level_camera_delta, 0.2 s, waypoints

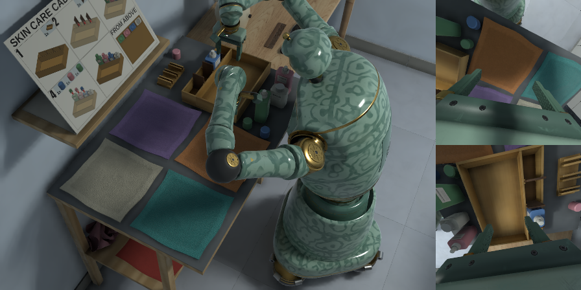R 49 1309 1423, -1 100 0, -91 -1 43, 68. L 45 1294 1074, 0 100 0, -31 0 -95, 110. Base. Camera 1481, 1 79 61, 100 -1 0

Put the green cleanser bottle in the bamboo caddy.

R527500465499498499500 L500500500500500500500 B500500500
